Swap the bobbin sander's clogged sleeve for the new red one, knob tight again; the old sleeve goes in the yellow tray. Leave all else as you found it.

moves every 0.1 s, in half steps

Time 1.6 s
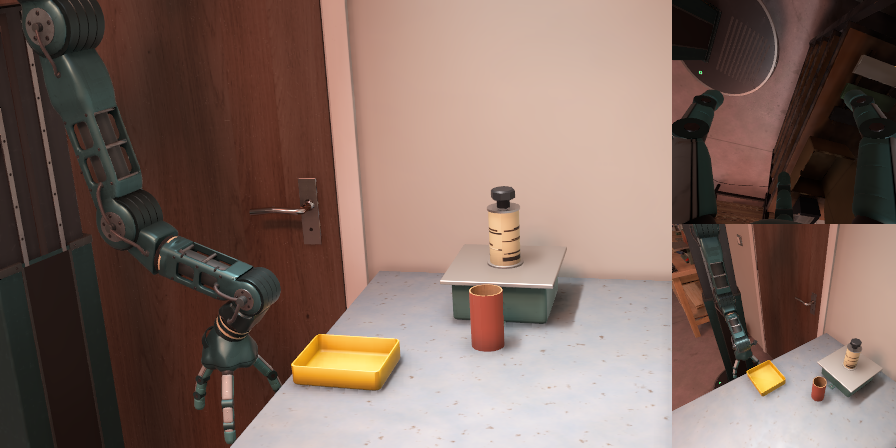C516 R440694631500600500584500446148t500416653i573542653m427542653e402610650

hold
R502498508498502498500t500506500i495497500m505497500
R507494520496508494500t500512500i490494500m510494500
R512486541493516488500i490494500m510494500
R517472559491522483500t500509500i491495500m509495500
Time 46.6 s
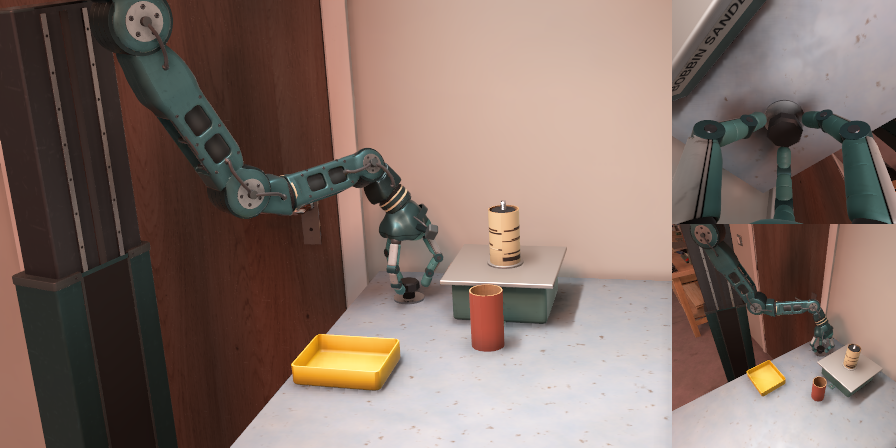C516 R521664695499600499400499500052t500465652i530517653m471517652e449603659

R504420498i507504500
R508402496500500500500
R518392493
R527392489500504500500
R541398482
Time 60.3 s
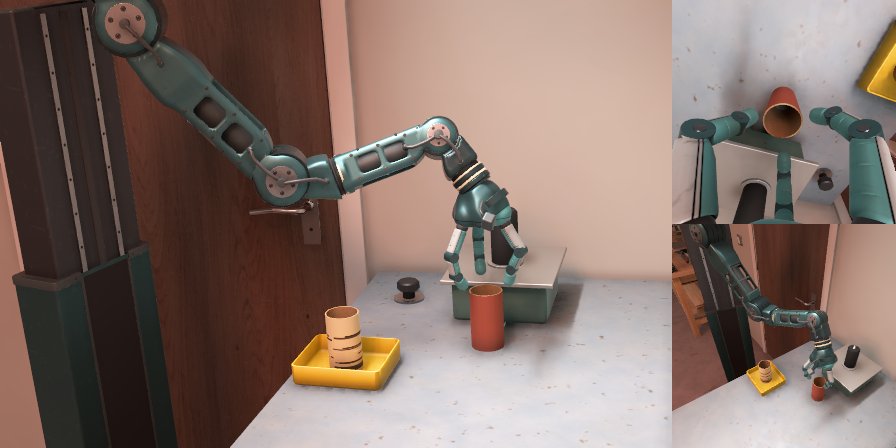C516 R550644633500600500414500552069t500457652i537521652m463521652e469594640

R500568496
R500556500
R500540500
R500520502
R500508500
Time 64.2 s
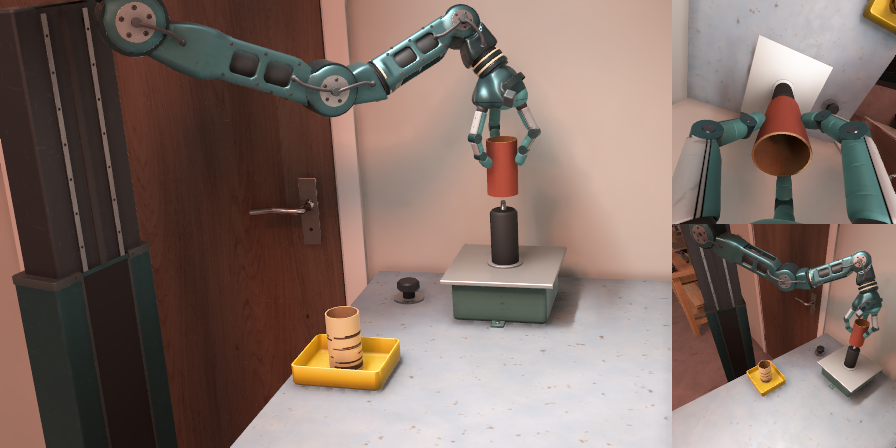C516 R565603676499600500412499548048t500467652i527515652m471517652e490563663

R500534500m521486491
R500520498m521486491
Rm521486491
Rm521486491
R498500500m520486491
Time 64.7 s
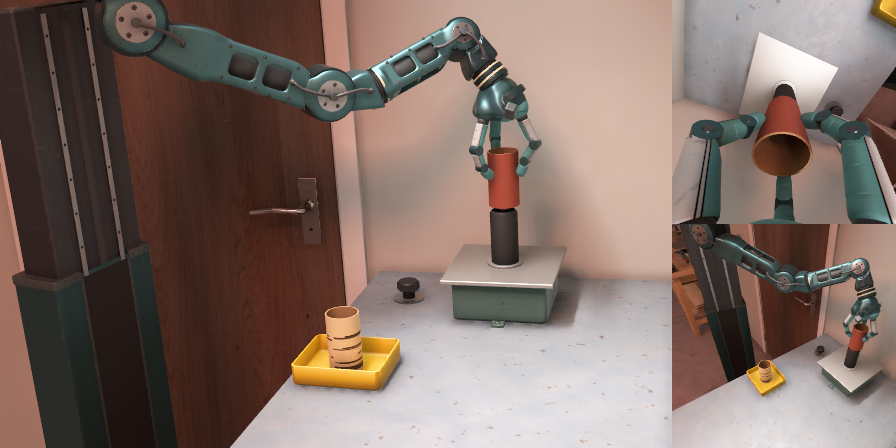C516 R566608676500600500412500547048t500467652i527515652m471517652e489565663

Rm520486491
Rm520486491
R498504498m520486491
R498510498m520486491
R498516498m520486491
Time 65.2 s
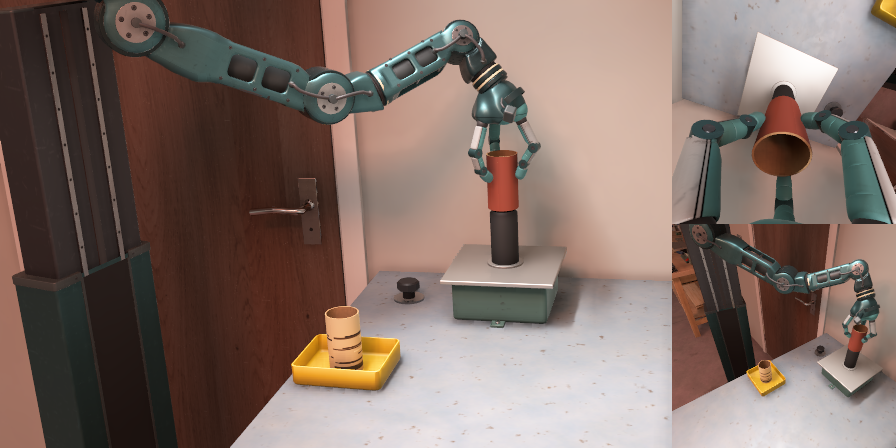C516 R565609676500600500412500547048t500467652i527515652m471517652e489566663

R498518498m520486491
R500526498m520486491
R500532500m520486491
R498546500m520486491
R498562500m520486491
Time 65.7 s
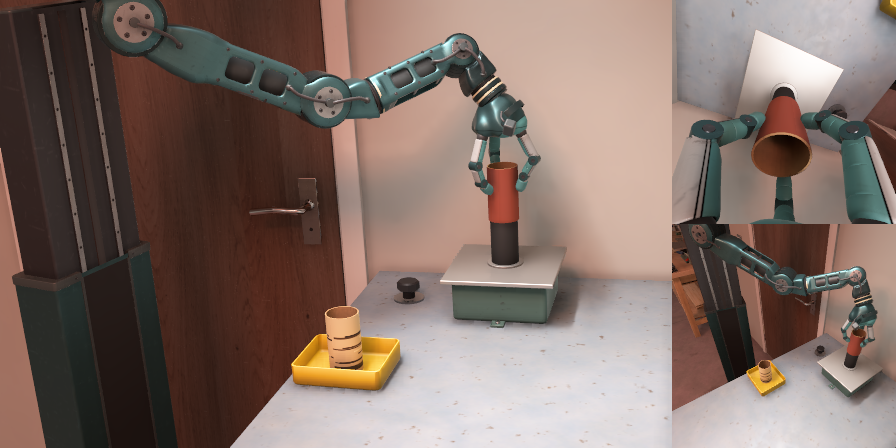C516 R565616675501600500412501547048t500467652i527515652m471517652e488568663

R500572500m520485491
R500572500i481489492m520485491
R498566500m520485491
R498558500m520485491
R498544500m520485491
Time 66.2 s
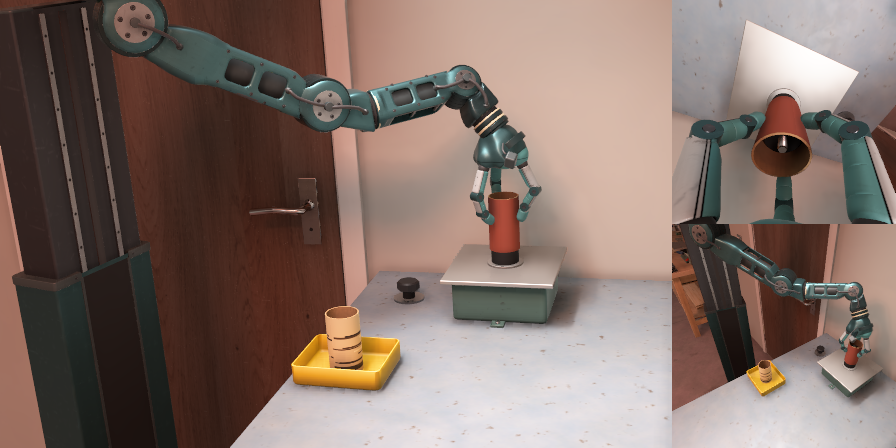C516 R565629676501600500412500547048t500467652i527515652m471517652e487569662

R498532500m520485491
R500522500m520485491
Rm520485491
Rm520485491
Rm520485491
Rm520485491
R498512498m520485491
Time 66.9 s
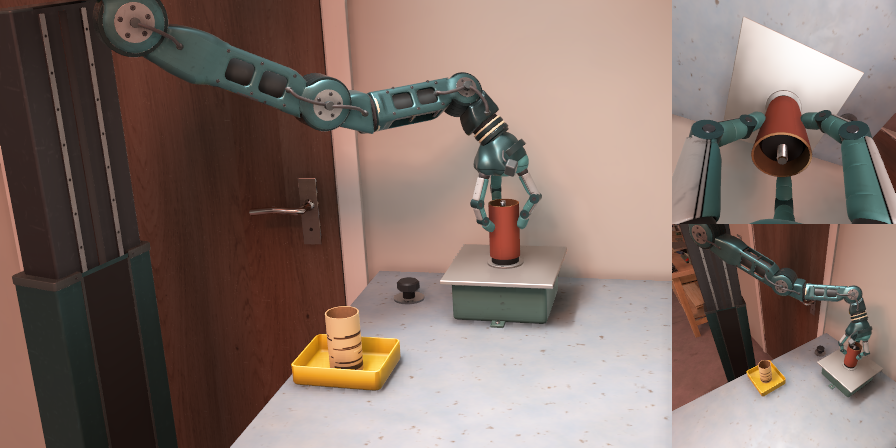C516 R565632676501600500412500547048t500467652i527515652m471517652e487569662

R498516498m520485491
R500520500m520485491
R500520500m520485491
R500520500m520485491
R498520498m520485491
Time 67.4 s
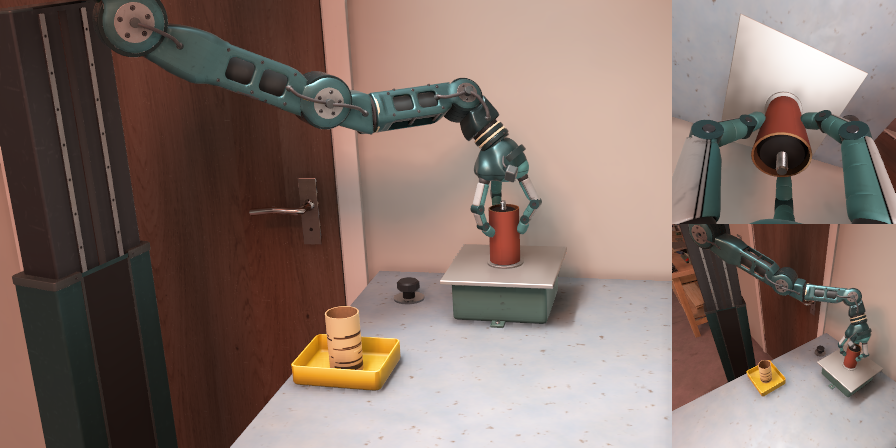C516 R565635676501600500412500547048t500467652i527515652m471517652e488568663

R500520500m520485491
R498522500m520484491
R498526500m519484491
R498530498m519484491
Ri480488491
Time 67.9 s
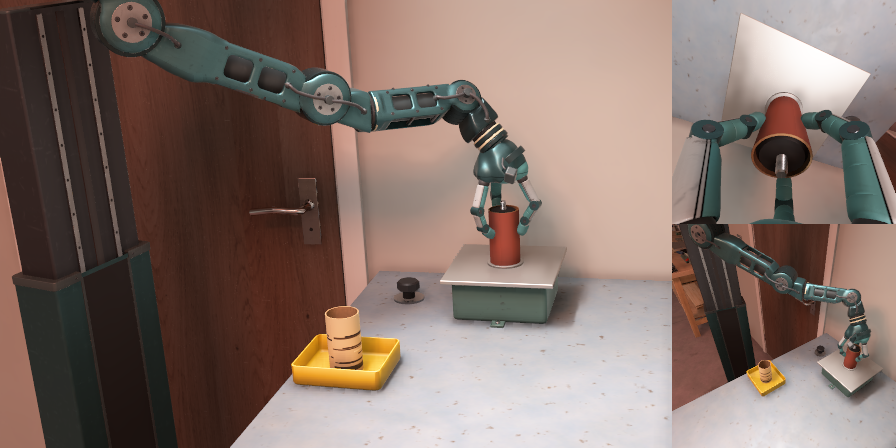C516 R565635676502600500412501547048t500467651i527515651m471517651e488567663

R506504500500500502500
hold
hold
hold
hold
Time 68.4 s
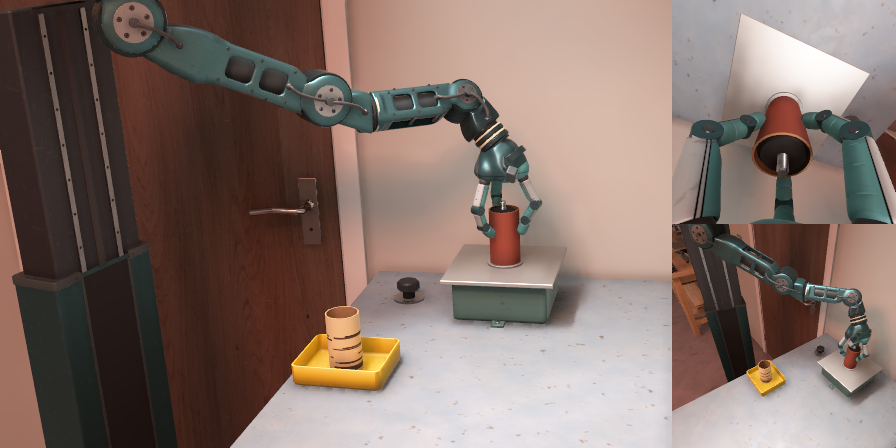C516 R565635676501600500412501547048t500467652i527516651m471517652e488567663

hold
R504502500
hold
hold
hold
R504506500500498500500t500510497i487492495m513493495
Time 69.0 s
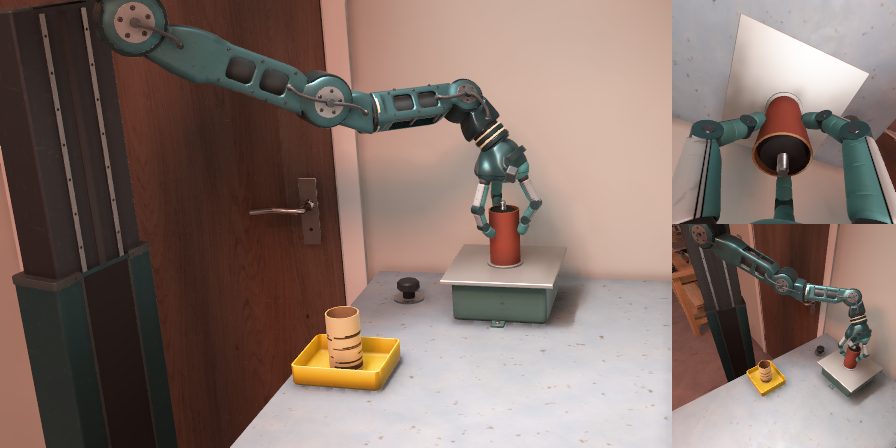C516 R565635676501600500412500547048t500467652i527516651m471517652e488567663

R506506500500496500500t500502500i498499500m502499500
R506506500500496498500t500499500i501500500m499500500
R504506500500494500500t500498500i501501500m499501500
R504506500500494500500t500498500i501501500m499501500
R504500500t500497500i501501500m498501500
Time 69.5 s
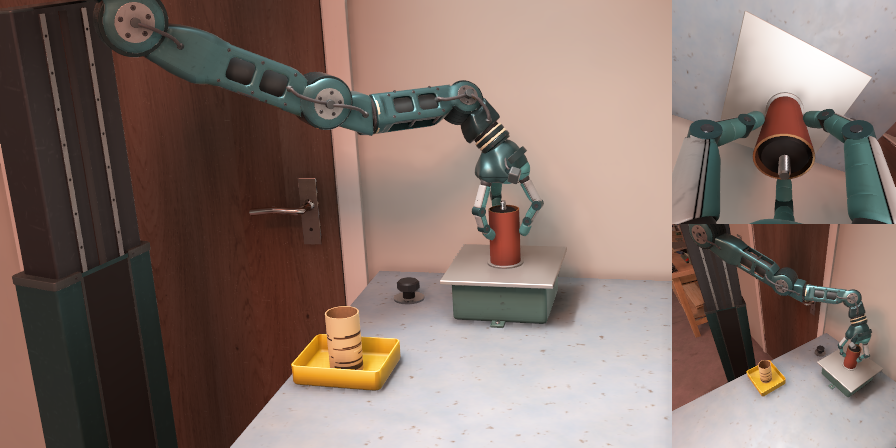C516 R566635676501600500410501543054t500465652i530517652m469518652e488568662

R502476500500504500500t500494500i506504500m494503500
R500450500500508500500t500494500i507504500m494504500
R498426500500508500500
R496416502t500497500i503502500m498501500
R492414506
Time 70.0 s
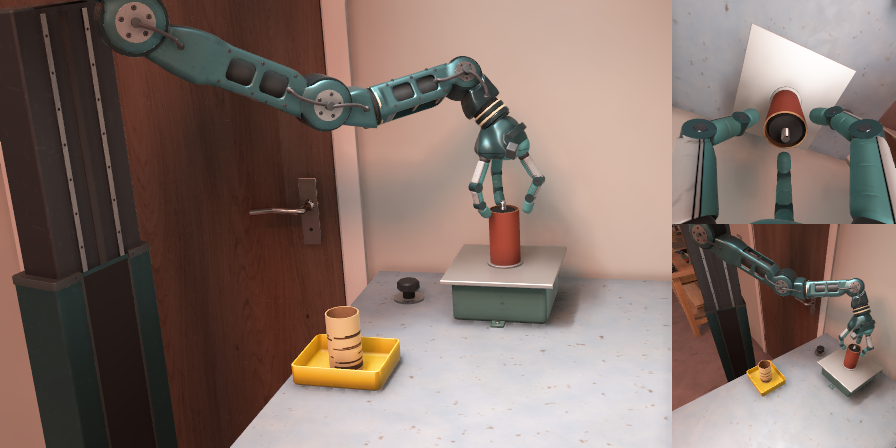C516 R566622676501600500412501547068t500458652i537522652m463521652e487569662

R479426509
R453452519
R428482530t500500501
R410514537
R406536541
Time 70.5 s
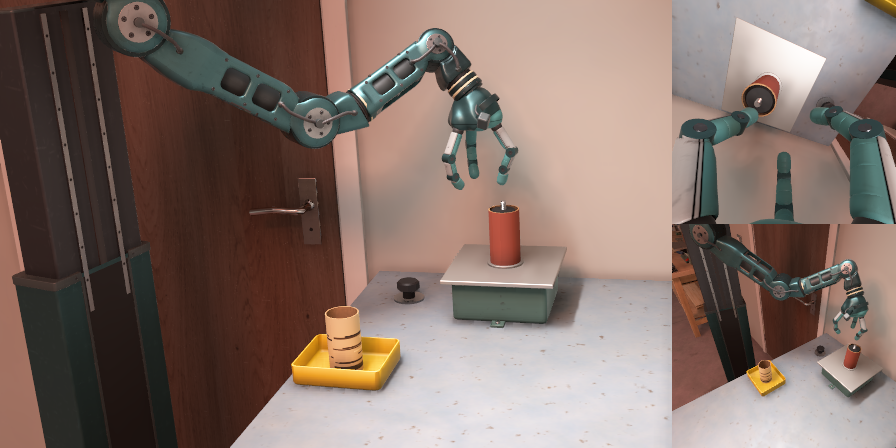C516 R553612682502600500412501547069t500457653i537522652m463521652e480578665

R408556541
R416564537
R422574532
R428580530
R436588527
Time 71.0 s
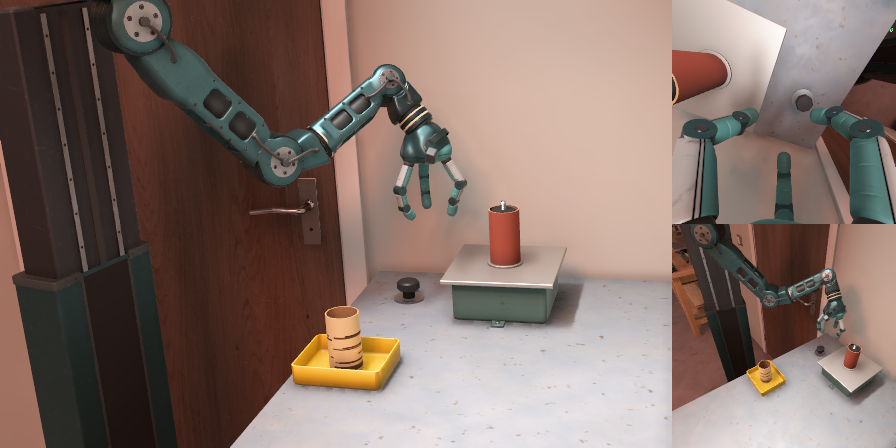C516 R532629691501600500412501547069t500457653i537522652m463521652e462593667

R445592525
R459594518
R471588512
R486572505
R494554504
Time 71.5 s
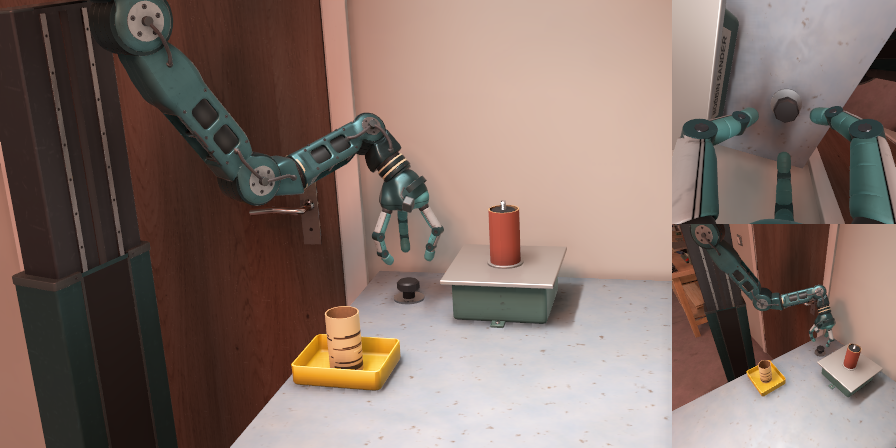C516 R522652695501600500412501547069t500457653i537522652m463521652e453600665

R498530500
hold
R500500500
hold
R500502500
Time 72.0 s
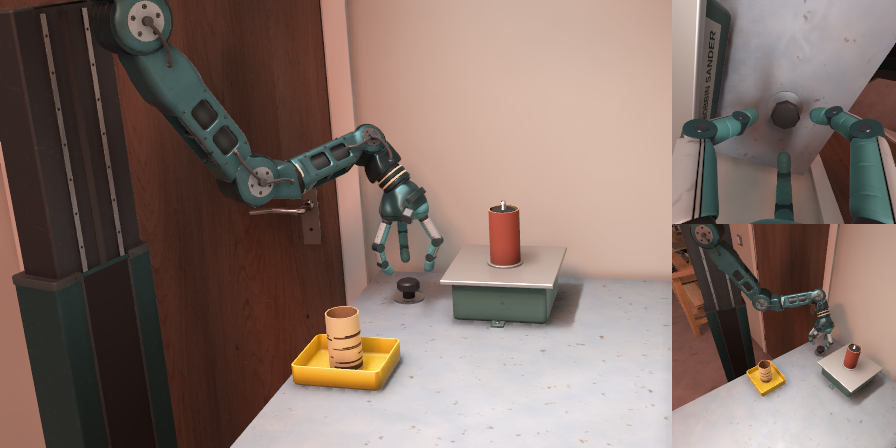C516 R521655696501600500412501547069t500457653i537522652m463521652e452600665

R498524496
R496546494
R496550494
R498540498
R500522500500500500500
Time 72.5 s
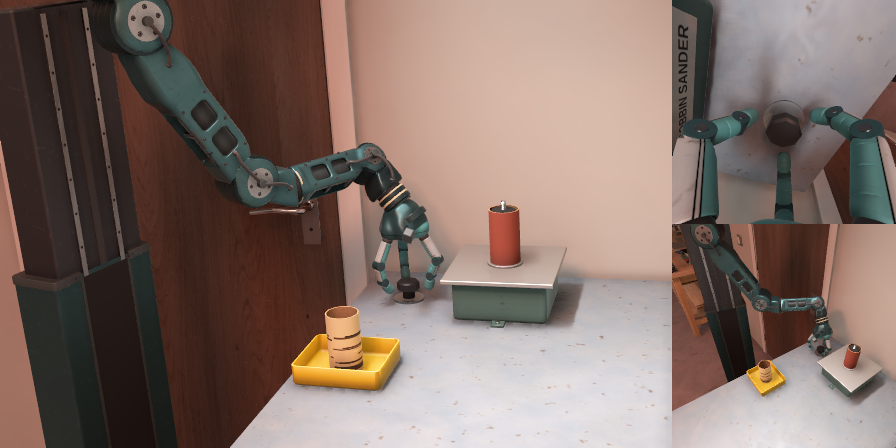C516 R521665695501600500412501547069t500457653i537522652m463521652e452600664

hold
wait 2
Rt500506500i496498501m504498501
hold
Ri496498500m504498500
Rt500506500i495497500m505497500
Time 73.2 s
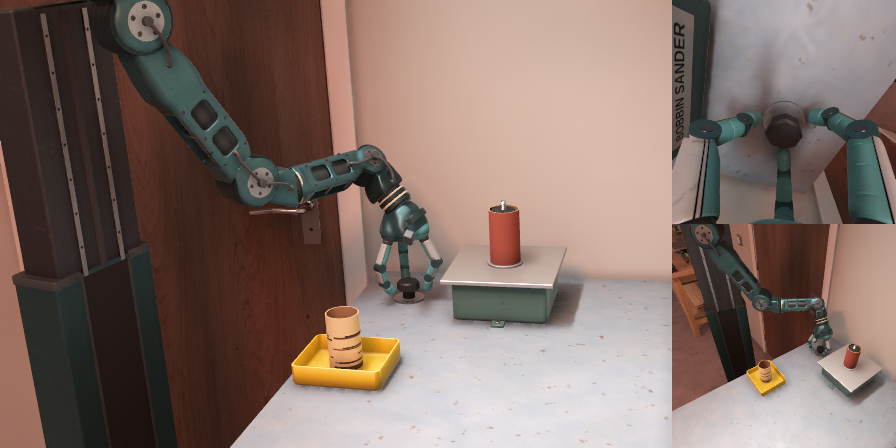C516 R521665695501600500412501547061t500463653i534520653m466519653e452600664

Rt500506500i495497500m505497500
Rt500506500
Rt500506500i495497500m505497500
Rt500506500i495497500m505497500
Rt500506500i495497500m505497500
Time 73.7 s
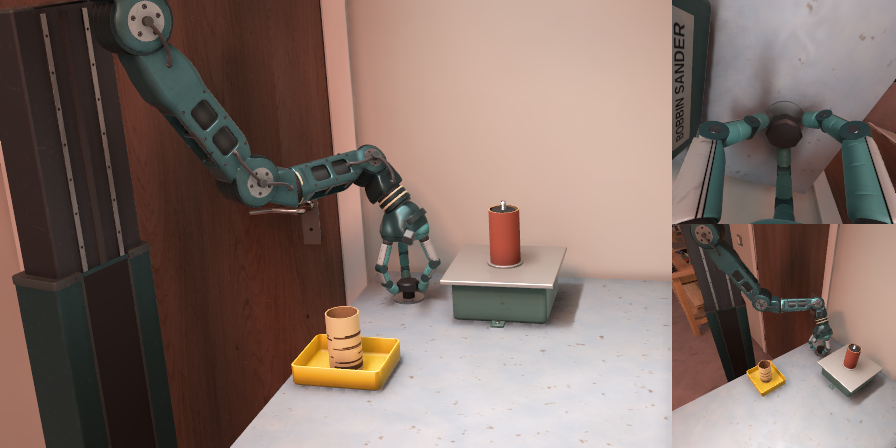C516 R521665695501600500412501547044t500471653i528516653m473516653e452600664

Rt500506500i495497500m505497500
Rt500502499i498499499m502499499
Rt500509496i489494495m511494495
Rt500516492i480489490m520489490
Rt500521491i475486487m525485487
R500488500500496500500
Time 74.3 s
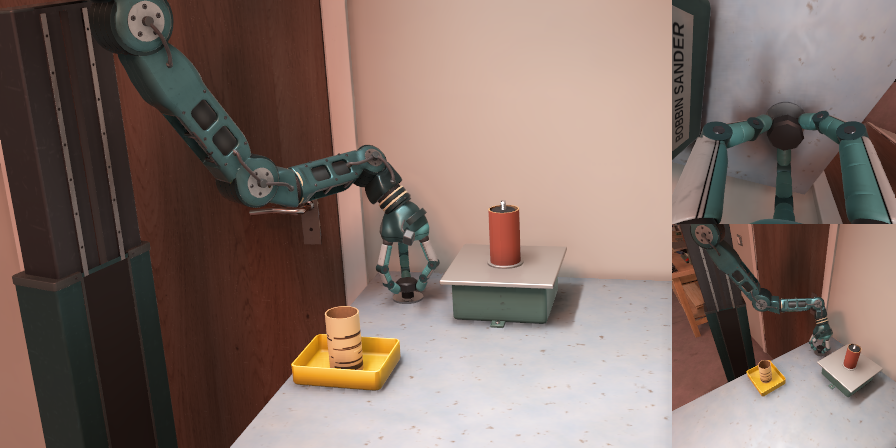C516 R521665695501600500412500547038t500475652i525514652m476514652e452600664

R500466500500490500500t500519491
R502438498500486500500
R508414496500486500500
R516400493500486500500
R525396489500486502500
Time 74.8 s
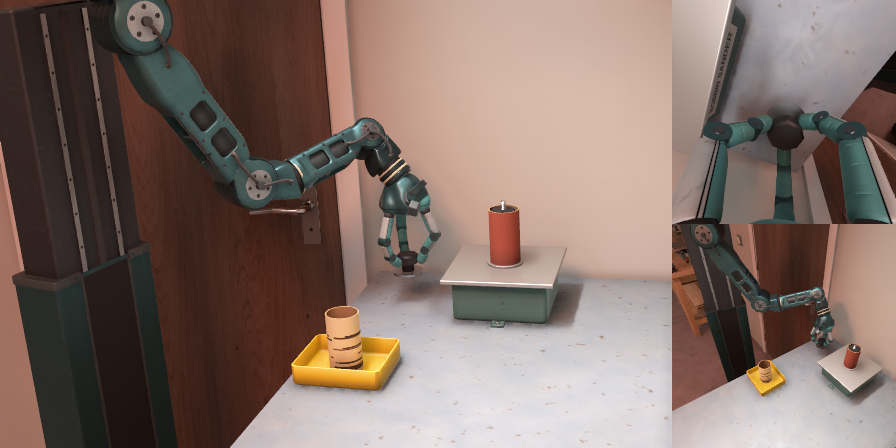C516 R523649694501600500407501537037t500475652i524514652m476514652e452600663

R535400486500486502500
R545404482500486500500
R553408479500484500500
R559414475500484500500
R566420472500486500500
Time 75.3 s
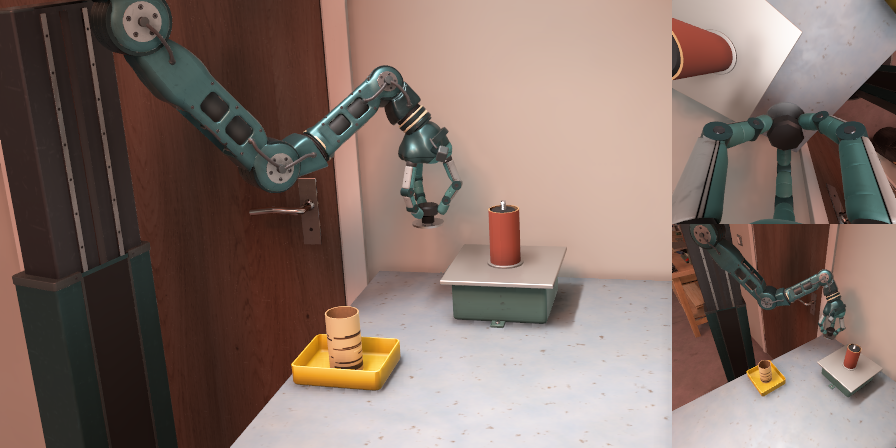C516 R534625689500600500403500525037t500475652i524514652m476514652e464593664

R572426468500486500500
R578434466500486500500
R584442465500486500500
R584454465500486500500
R582468467500484500500
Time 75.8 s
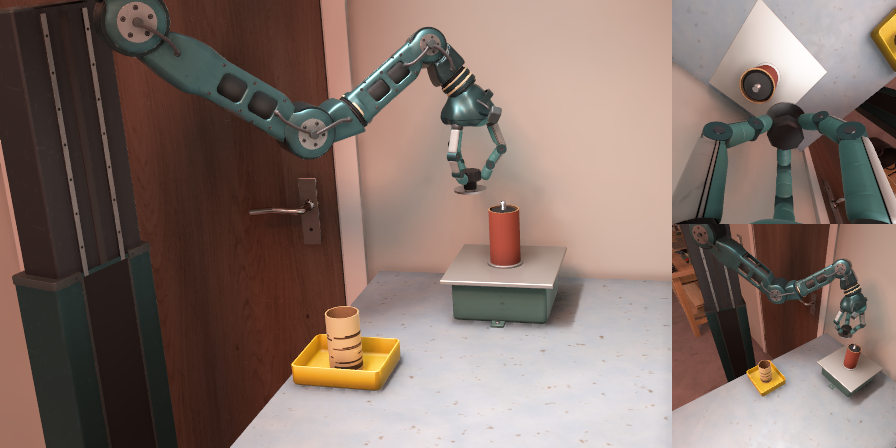C516 R554609681500600500401500512037t500475652i524514652m476514652e481578662

R570490472500484498500
R549514481500486498500
R527528489500486498500
R508528496502486498500
R500518498502488498500
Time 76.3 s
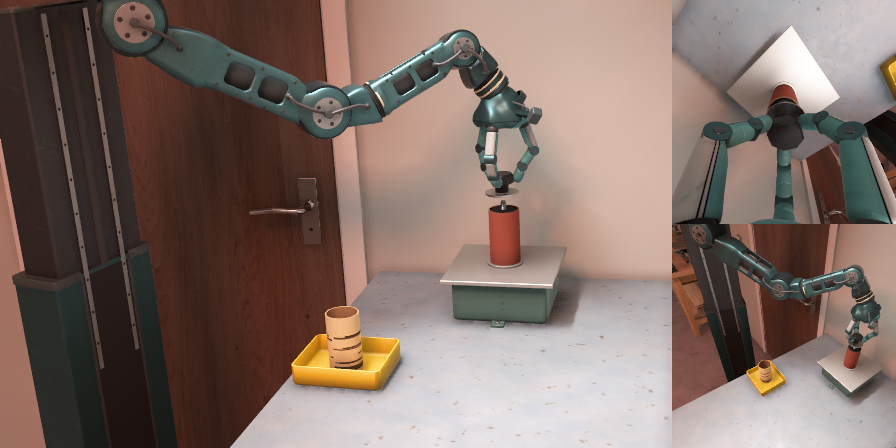C516 R566612676500600500400500499037t500475652i524514652m476514652e487572658

R498510500
hold
hold
hold
R500500500
R502504500
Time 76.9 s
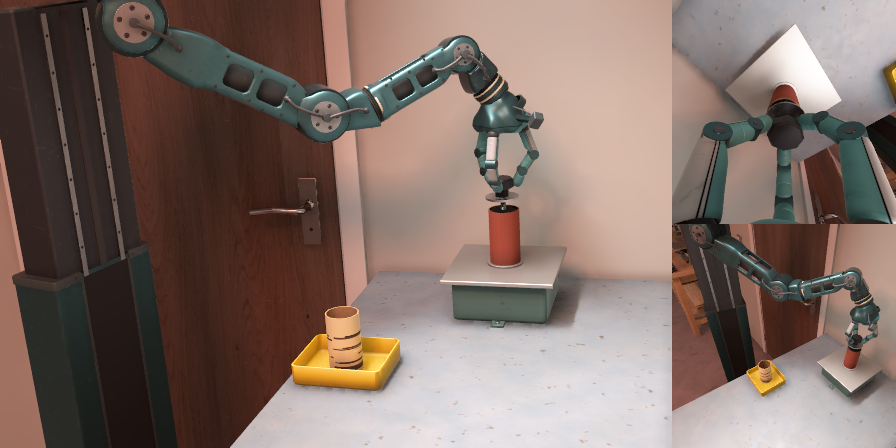C516 R566613676500600501400500496037t500475652i524514652m476514652e486572658

R502508500
R500510500
R500512500
R500512500i476487488m525486487
R500510500i476488488m525486487
